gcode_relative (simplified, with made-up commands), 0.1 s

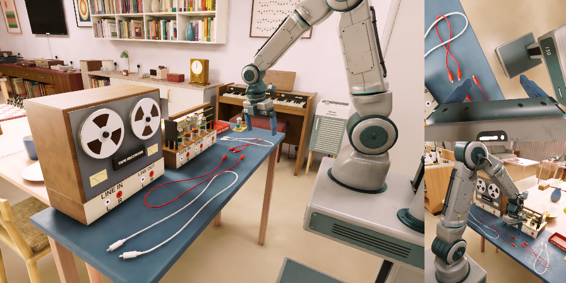R 408 -84 945, -19 -13 -97, -93 34 14, 110. Base. Camera 138 806 1264, 45 -81 -38, -87 -49 3

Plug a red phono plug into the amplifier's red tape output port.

G91 G1 X17.0 Y8.9 Z-3.8 A-4.4 B-0.4 C4.9 S110.0
